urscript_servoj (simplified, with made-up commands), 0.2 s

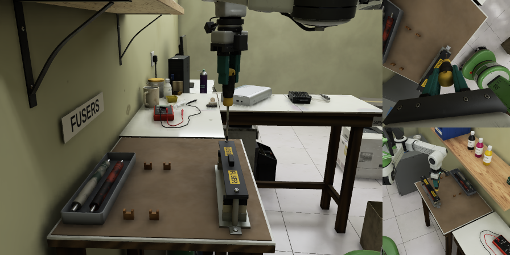R joints -64 83 87 125 -86 -97 161, 659 16 261, 0 0 -100, -67 -74 0, 31. Torso joints 423. Base. Camera 698 876 398, 7 -95 -31, -100 -7 0
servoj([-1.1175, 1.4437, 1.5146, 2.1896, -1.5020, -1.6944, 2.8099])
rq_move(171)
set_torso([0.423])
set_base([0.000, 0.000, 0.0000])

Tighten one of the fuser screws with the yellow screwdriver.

servoj([-1.1158, 1.4183, 1.4888, 2.1886, -1.4970, -1.7286, 2.5082])
rq_move(197)
